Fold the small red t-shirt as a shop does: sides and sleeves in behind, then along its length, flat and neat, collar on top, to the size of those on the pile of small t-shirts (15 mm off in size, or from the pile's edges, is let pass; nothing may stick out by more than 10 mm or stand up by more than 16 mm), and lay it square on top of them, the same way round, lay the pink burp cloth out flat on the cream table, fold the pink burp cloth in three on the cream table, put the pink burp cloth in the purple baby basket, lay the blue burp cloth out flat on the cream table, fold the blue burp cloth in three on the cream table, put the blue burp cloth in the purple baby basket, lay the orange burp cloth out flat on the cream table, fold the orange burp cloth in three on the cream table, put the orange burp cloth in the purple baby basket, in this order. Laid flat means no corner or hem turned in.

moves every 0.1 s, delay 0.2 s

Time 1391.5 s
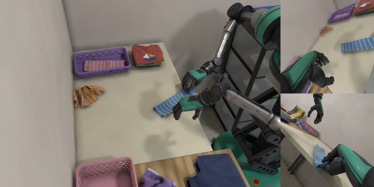C544 R565746509449576460440435454000t515537624i526547625m504549625r487547622l472549609e640684606 L551717441500600500595500469049t515485624i521421625m504421625r487420622l473418609e636667375

R497488497
R496487497
R495486496501500499500
R495485496
R493482495501500498500
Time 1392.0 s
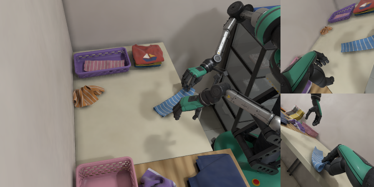C544 R564740508449576460440435454000t515537624i526547625m504549625r487547622l472549609e639682606 L551717441500600500595500469049t515485624i521421625m504421625r487420622l473418609e636667375

R491479494502500497500
R489475491503500496500
R486473489503501496500
R484471487503501495500
R484469487503500495500
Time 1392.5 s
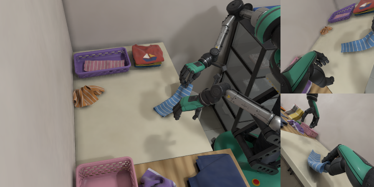C544 R560730505452580463437439451000t515537624i526547625m504549625r487547622l472549609e637680606 L551717441500600500595500469049t515485624i521421625m504421625r487420622l473418609e636667375

R483469486503500495500
R482469485503501496500e477500488
R481469484503501496500e474499486
R479468483502501496500
R479470483502501496500
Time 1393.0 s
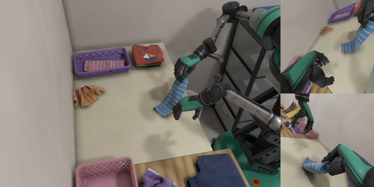C544 R551715498458585468432447448000t514537624i526547625m504549625r487547622l472549609e627680602 L551717441500600500595500469049t515485624i521421625m504421625r487420622l473418609e636667375

R480471484502501497500
R482473485501502497500
R482474485500504498500
R482475486500504499500
R484476487501504499500
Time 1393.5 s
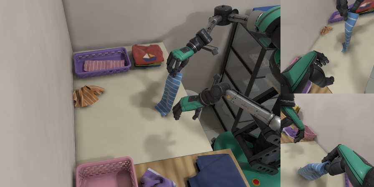C544 R540699489463589473428454448000t514537624i526547625m504549625r487547622l472549609e613680592 L551717441500600500595500469049t515485624i521421625m504421625r487420622l473418609e636667375

R487477490501504499500
R491478492500504500500e487491486
R494478495500505500500
R496478496500506501500
R497479497499507502500
